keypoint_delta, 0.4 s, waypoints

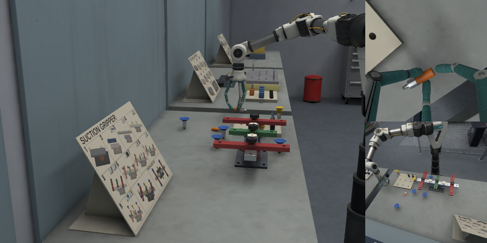R 281 552 2200, 0 100 0, -18 0 98, 23, tips 0 -14 200, 22 13 200, -12 8 201. Base. Camera 603, 0 27 96, 100 0 0

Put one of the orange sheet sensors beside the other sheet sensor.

R507474375493502559522492528t500507498i500500500m506490497 B500500500
